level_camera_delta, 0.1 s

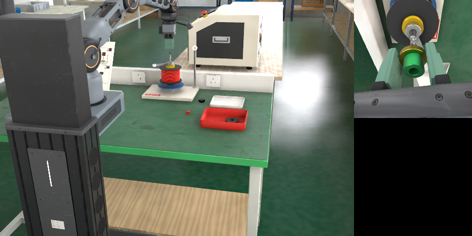R -43 401 1875, 0 100 1, -9 1 -100, 37. Base. Camera 651, -1 38 92, 100 2 0

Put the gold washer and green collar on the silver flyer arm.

R501506501500500500492 B500500500
